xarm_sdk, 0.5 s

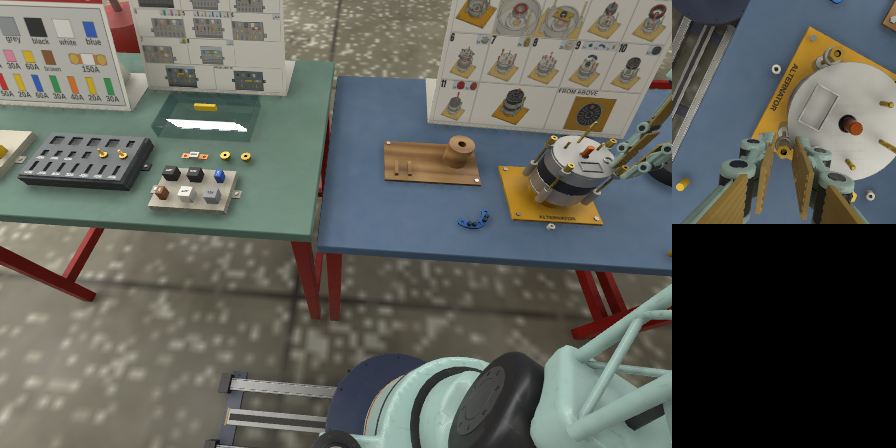R 526 -367 976, 0 0 -100, 94 33 0, 20. Base. Camera 49 215 1443, 53 3 -85, 7 -100 0
arm.set_servo_cartesian([526.5, -367.4, 976.2, -179.7, 0.1, 109.4])
arm.set_gripper_position(99)
base.move(0.0, 0.0, 0.0)

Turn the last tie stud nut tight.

arm.set_servo_cartesian([526.4, -367.4, 977.0, -179.8, 0.1, 124.9])
base.move(0.0, -0.1, 0.0)
